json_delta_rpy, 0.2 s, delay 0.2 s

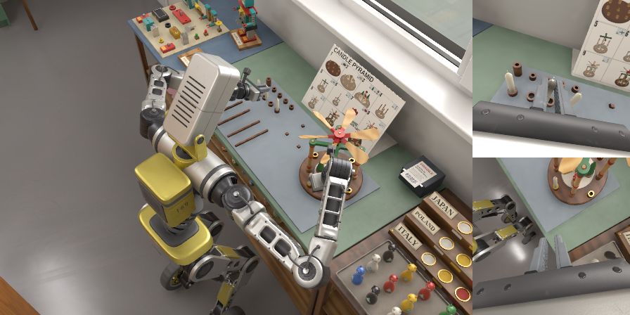R 304 -335 290, 17 30 -94, 87 -50 0, 13. L 629 260 115, 90 -7 -43, -8 -100 0, 13. Base. Camera -423 -808 1508, 39 49 -78, 75 -66 -4

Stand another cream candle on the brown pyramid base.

{"left": {"position": {"x": -26.7, "y": -40.3, "z": 0.1}, "rotation": {"roll": 0.1, "pitch": 0.0, "yaw": -5.1}, "grip": 0.07}}
